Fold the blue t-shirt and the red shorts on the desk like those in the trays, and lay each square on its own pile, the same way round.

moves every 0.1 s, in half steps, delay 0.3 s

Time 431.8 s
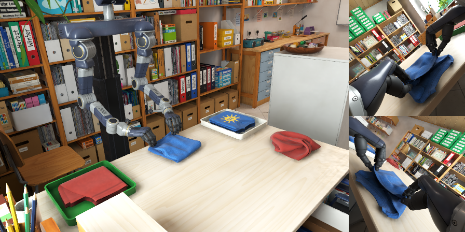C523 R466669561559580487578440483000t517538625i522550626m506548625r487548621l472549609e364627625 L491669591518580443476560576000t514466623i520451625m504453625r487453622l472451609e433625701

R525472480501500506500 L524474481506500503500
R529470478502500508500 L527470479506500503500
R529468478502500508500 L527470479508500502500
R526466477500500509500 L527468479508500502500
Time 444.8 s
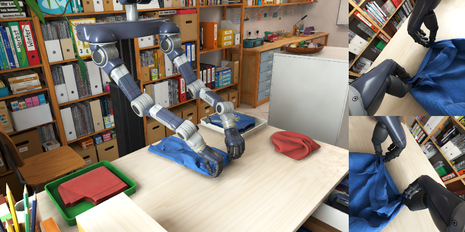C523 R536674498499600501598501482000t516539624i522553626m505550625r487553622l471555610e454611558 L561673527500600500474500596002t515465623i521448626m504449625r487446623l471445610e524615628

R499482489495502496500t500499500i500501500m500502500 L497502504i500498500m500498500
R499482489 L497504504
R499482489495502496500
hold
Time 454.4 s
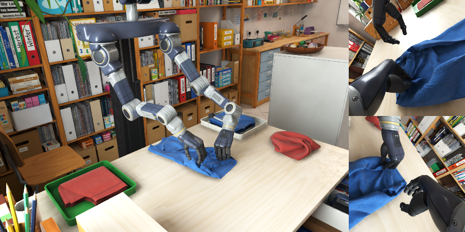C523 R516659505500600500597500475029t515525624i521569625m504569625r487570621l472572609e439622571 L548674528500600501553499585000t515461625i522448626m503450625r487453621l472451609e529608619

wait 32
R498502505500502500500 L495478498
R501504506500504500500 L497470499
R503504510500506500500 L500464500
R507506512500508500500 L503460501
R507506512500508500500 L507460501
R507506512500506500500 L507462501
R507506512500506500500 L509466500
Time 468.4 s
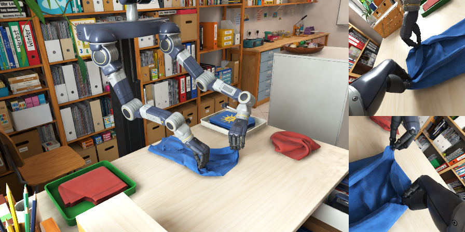C523 R524671512500600500594500465000t516540624i522550626m503546625r487547621l472549609e438622574 L564662532499600501552500586000t515461625i522448626m503450625r487453621l472451609e536601619

R507486487500484500500
R508486485500482500500
R508488485502480499500
R511488483502478499500
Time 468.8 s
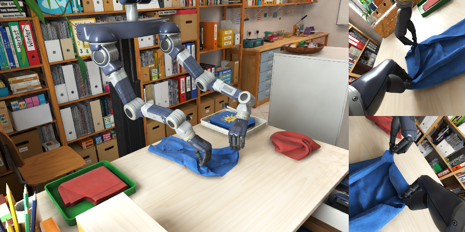C523 R526666509500600500597500476000t516540624i522550626m502546625r487547621l472549609e442620571 L564662532499600501552500586000t515461625i522448626m503450625r487453621l472451609e536601619

R512490480500476500500
R514492479500476500500
R514492479499476498500
R512490480499480498500
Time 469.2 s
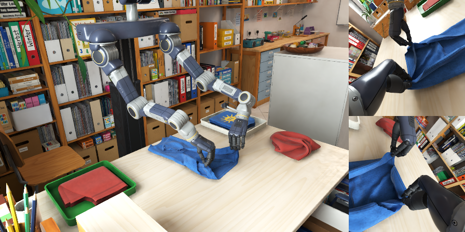C523 R529663504500600500600500492000t516540624i522550626m502546625r487547621l472549609e447617565 L564662532499600501552500586000t515461625i522448626m503450625r487453621l472451609e536601619

R507490483499486498500
R502490490
R497488495496500497500
hold
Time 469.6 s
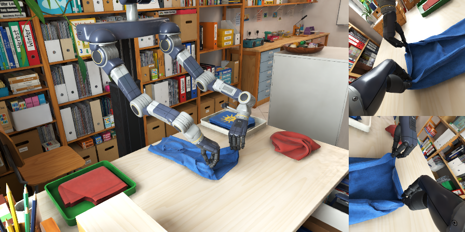C523 R532662499500600500600500509000t516540624i522550626m502546625r487547621l472549609e453610556 L564662532499600501551500586000t515461625i522448626m503450625r487453621l472451609e536601619

hold
L489468488
hold
R499484494
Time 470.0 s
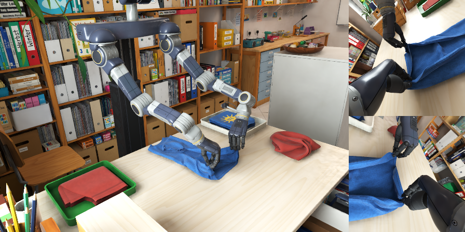C523 R533663499499600501599501511000t516540624i522550626m502546625r487547621l472549609e454609554 L564662532499600501551500586000t515461625i522448626m503450625r487453621l472451609e536601619

R500480491
hold
R498482492
hold
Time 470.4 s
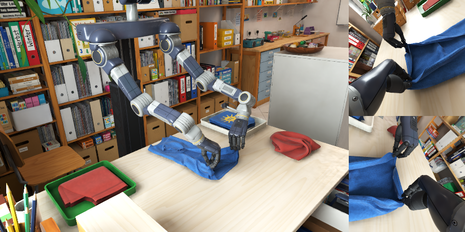C523 R533662499499600501599501511000t516540624i522550626m502546625r487547621l472549609e454609554 L564662532499600501551500586000t515461625i522448626m503450625r487453621l472451609e536601619

hold
hold
hold
hold
hold
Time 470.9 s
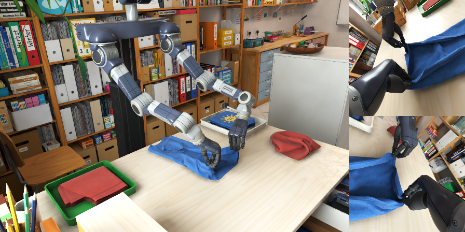C523 R533662499499600501599501511000t516540624i522550626m502546625r487547621l472549609e454608554 L564662532499600501551500586000t515461625i522448626m503450625r487453621l472451609e536601619

hold
hold
R497484495495502496500
hold
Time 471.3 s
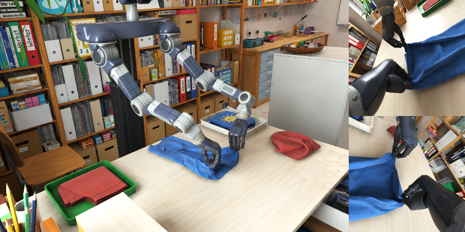C523 R533662499499600501599501511000t516540624i522550626m502546625r487547621l472549609e454608554 L564662532499600501551500586000t515461625i522448626m503450625r487453621l472451609e536601619

hold
hold
R495486496 L488470490 B501500500
R493488499 L486470494 B503500500
R490490503498500496500 L484472500 B505500500
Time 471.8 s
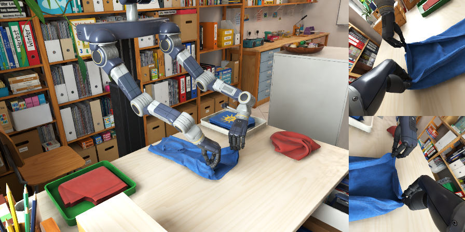C523 R533662499500600500599500511000t516540624i522550626m502546625r487547621l472549609e454609554 L564662532499600501551500586000t515461625i522448626m503450625r487453621l472451609e536601619

R489492508499500498500 L481478503493502495500 B507501500
R484496513 L480484509495502496500 B510501500
R481498519500500500500 L478486514496502497500 B512501500
R479500520e512490493 L478490519497502499500e508488489 B513500500
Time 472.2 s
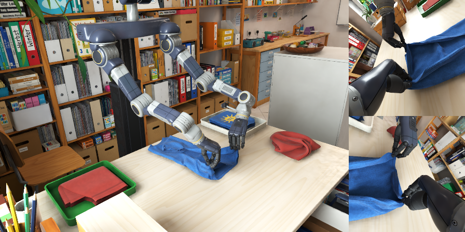C523 R533662498500600500599500511000t516540624i522550626m502546625r487547621l472549609e454609554 L564662532499600500552500586000t515461625i522448626m503450625r487453621l472451609e536602619

R477500521 L475494520499502498500 B514500500
R477500524 L477496524499500498500 B515501500
R476500522 L472498524500500500500 B515501500
R477502524 L475498525 B515501500
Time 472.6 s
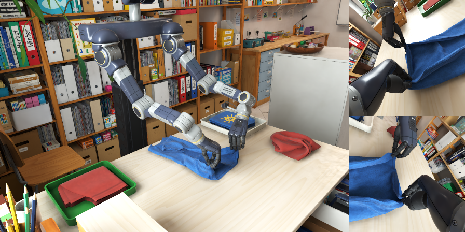C523 R533662498500600500599500511000t516540624i522550626m502546625r487547621l472549609e455613554 L565662532499600500551500586000t515461625i522448626m503450625r487453621l472451609e539606621

R477502524 L477498524 B515501501
R477502521 L476500522 B514501500
R481502519 L478502523 B513500500
R480502518 L479502520 B512500500
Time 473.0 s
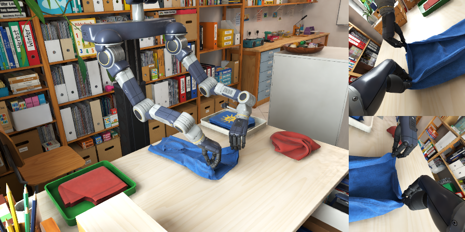C523 R533662498500600500599500511000t516540624i522550626m502546625r487547621l472549609e456616554 L565662531500600500551500586000t515461625i522448626m503450625r487453621l472451609e541611622

R483500514 L482502517 B510501500
R488500511 L487502514 B507501500
R495500512 L493502513 B504500500
L500504509
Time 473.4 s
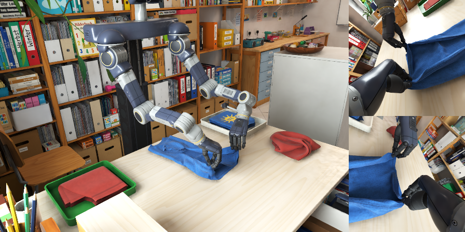C523 R534662498500600500599500511000t516540624i522550626m502546625r487547621l472549609e457619553 L565662531500600500551500586000t515461625i522448626m503450625r487453621l472451609e542614622

B499500500
hold
hold
L499500503
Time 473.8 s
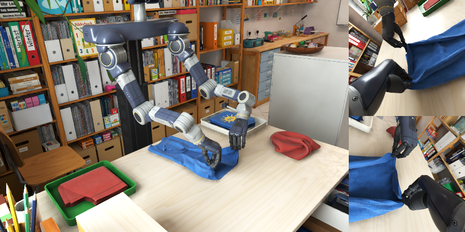C523 R533661498500600500599500511000t516540624i522550626m502546625r487547621l472549609e458620552 L565661531500600500551500586000t515461625i522448626m503450625r487453621l472451609e543615620

R497500504
hold
L498500505
hold
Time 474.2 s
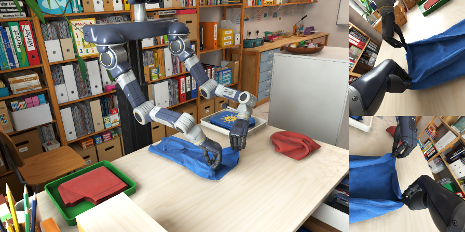C523 R534662497500600500599500511000t516540624i522550626m502546625r487547621l472549609e459619552 L565662530500600501551500586000t515461625i522448626m503450625r487453621l472451609e544614620

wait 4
R497502499500498500500 L502502508
R497506495500494500500 L508506511500498500500
R494508489500490500500 L515510515
R492512486500488500500 L517514518499496498500
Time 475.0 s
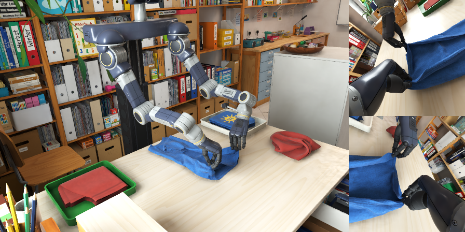C523 R534662497500600500599500511000t516540624i522550626m502546625r487547621l472549609e458619552 L565662531500600501551500586000t515461625i522448626m503450625r487453621l472451609e543614621

R491514484499488498500 L518514520
R491512484497490499500 L518514520498498501500
R489514483498490501500 L518514520498498501500
R489514483500490500500 L517516518500496500500
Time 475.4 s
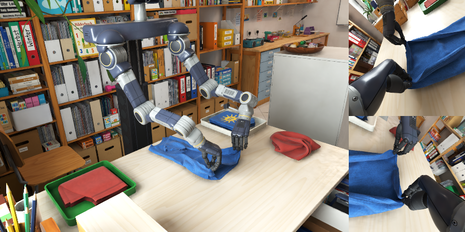C523 R533664494500600501598500518000t515540624i522550626m502546625r487547621l472549609e460618549 L568663533500600500549500587000t515461625i522448626m503450625r487453621l472451609e543615622

R489514483500492500500 L515516519
R487514484500492500500 L515514519500496500500
R485516485500492500500 L515516519
R485514485500492500500 L513516520500498500500t505464482
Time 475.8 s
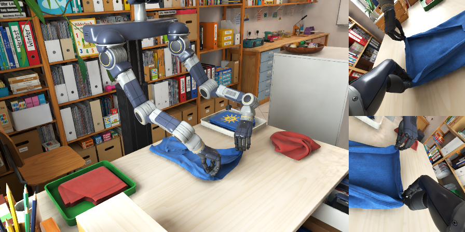C523 R531667490500600500597500526000t515540624i522550626m502546625r487547621l472549609e461616544 L572667536500600500547500588000t515461625i522448626m503450625r487453621l472451609e543615623

R487512489500494500500 L510512515
R492508493500496500500 L508510511500498500500
R495504498 L505506509
hold
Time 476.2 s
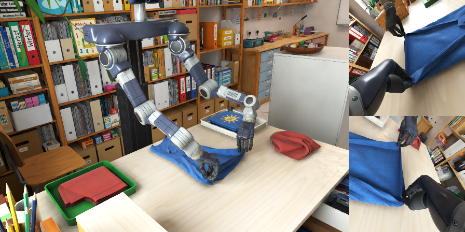C523 R528670486500600500595500531000t515540624i522550626m502546625r487547621l472549609e461614540 L576670539500600500545500589000t515461625i522448626m503450625r487453621l472451609e543615624

R496500505
hold
hold
R501496506498498501500
R505492509
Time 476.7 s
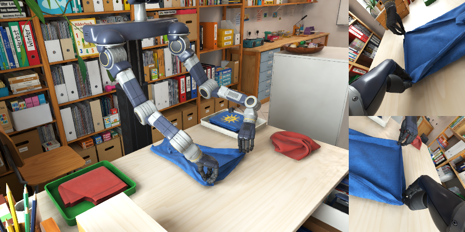C523 R527671484500600500594500533000t515540624i522550626m502546625r487547621l472549609e461614538 L577671540499600500545500590000t515461625i522448626m503450626r487453621l472451609e543615624

R508488514499498503500
R511484517497498504500
R515482519497496504500
R518484520498494505500t504532484
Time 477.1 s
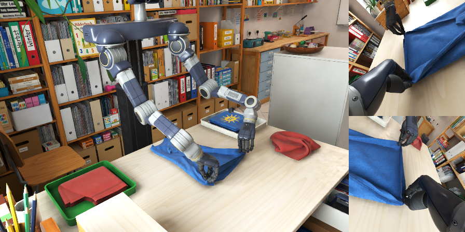C523 R528670485500600500594500534000t515540624i522550626m502546625r487547621l472549609e462614539 L577671540500600500545500589000t515461625i522448626m503450626r487453621l472451609e543615624

R519486522498494505500
R519486524498494505500
R520488525497492506500
R521492527497492506500
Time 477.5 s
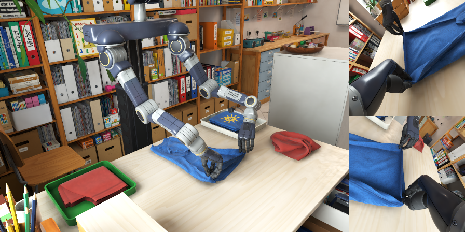C523 R532667488496600498593504537000t515540624i522550626m502546625r487547621l472549609e463613539 L577671540500600500545500590000t515461625i522448626m503450625r487453621l472451609e543615624

R520496525497492506500
R520500525497494506500
R518506525497494506500
R518510525497494506500
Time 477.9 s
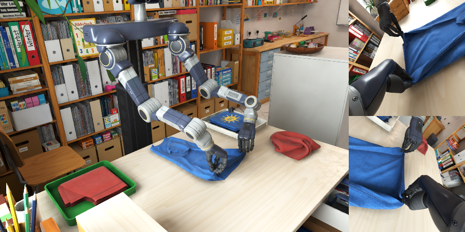C523 R536665492492600496591509541000t515540624i522550626m502547625r487547621l472549609e466611540 L577671540500600500545500590000t515461625i522448626m503450625r487453621l472451609e543615624

R518514525497496506500
R518518525497496506500
R515518524497496504500
R513518520497496504500
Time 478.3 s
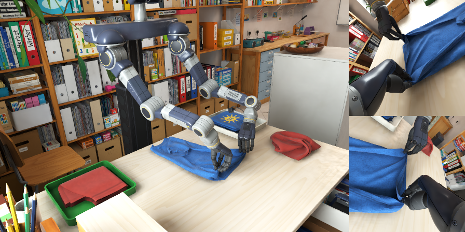C523 R541666497487599493588515546000t515541624i522550626m502547625r487547621l472549609e469609540 L577671540500600500545500590000t515461625i522448626m503450625r487453621l472451609e543615624

R512518518497498504500
R509516518497498504500
R506512515
R502506512
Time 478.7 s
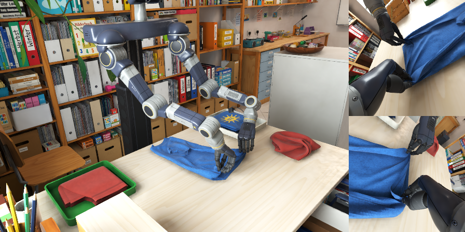C523 R545671500483598491586519548000t515541624i522550626m502547625r487547621l472549609e472607540 L577671540500600500545500590000t515461625i522448626m503450625r487453621l472451609e543615624

R498502510
hold
hold
R496498505
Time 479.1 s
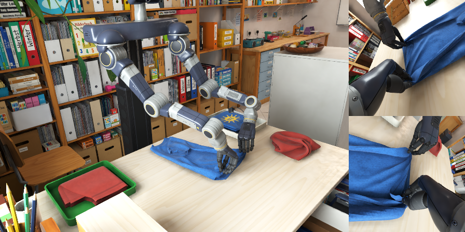C523 R547673502482598490585521548000t515541624i522550626m502547625r487547621l472549609e474605539 L577671540500600500545500590000t515461625i522448626m503450625r487453621l472451609e543615624

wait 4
R495500507
R494502510
hold
hold
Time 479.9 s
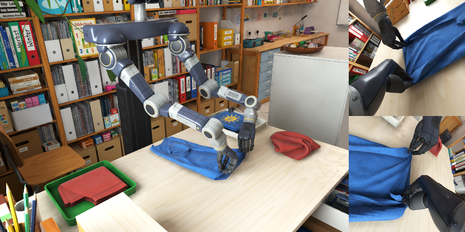C523 R547673502482598490585520548000t515541624i522550626m502547625r487547621l472549609e474605539 L577671540500600500545500590000t515461625i522448626m503450625r487453621l472451609e543615624

R497498506
hold
hold
hold
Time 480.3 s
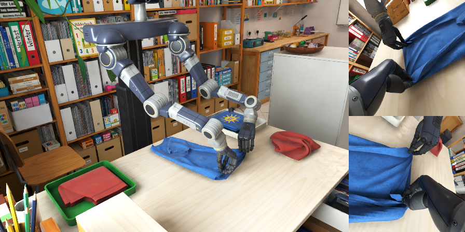C523 R547674502482598490585520548000t515541624i522550626m502547625r487547621l472549609e473605540 L577671540500600500545500590000t515461625i522448626m503450625r487453621l472451609e543615624

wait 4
Rt504529486i497481492m503493496r500501500l500501500
Rt502515493i499495497m502502498r499508501l499507501
Rt500493499i499511500m500515500r499516501l499518501
Rt499482500i500518500m499519501r500524502l500519500
Rt499479501i499517499m500516500r501516500l501517499
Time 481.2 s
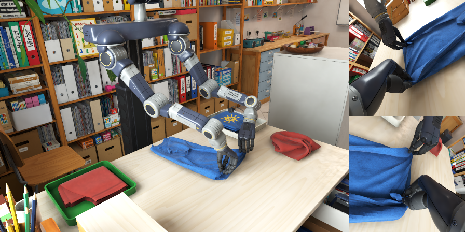C523 R547674502482598490585520548000t515541624i522550626m502547625r487547621l472549609e473605540 L577671540500600500545500590000t515461625i522448626m503450625r487453621l472451609e543615624

Rt499487501m500511500r501508499l501508499
Rt500496501i499504500m500505500
Rl501501500
Rt500501500i500499500
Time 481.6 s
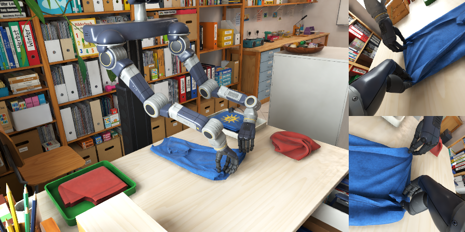C523 R547674502482598490585520548024t515527624i522567626m504565626r487570623l472569610e473605540 L577671540500600500545500590000t515461625i522448626m503450625r487453621l472451609e543615624

hold
hold
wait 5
R501496511501500497500
R508496514503500494500
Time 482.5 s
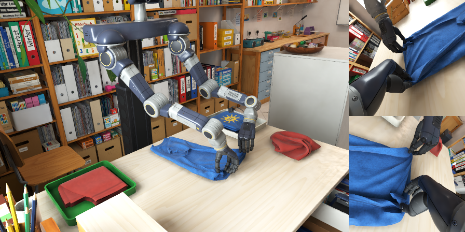C523 R547674502482598490585520548032t515523624i521570625m504570626r487571622l473573609e473605540 L577671540500600500545500590000t515461625i522448626m503450625r487453621l472451609e543615624

R510492515504502491500
R508486511505502488500
R502474504505508488500
R496462497504514491500
R494464494505516493500
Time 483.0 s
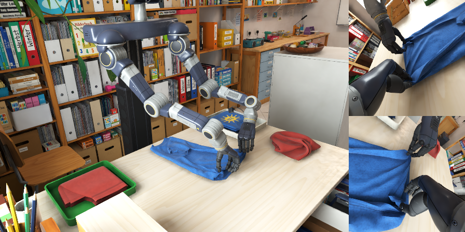C523 R549673504486599492586516548032t515523624i521570625m504570626r487571622l473573609e474605540 L577671540500600500545500590000t515461625i522448626m503450625r487453621l472451609e543615624

R494474492503516494500
R488484490502514495500
R484488488502514495500
R481490485503514496500
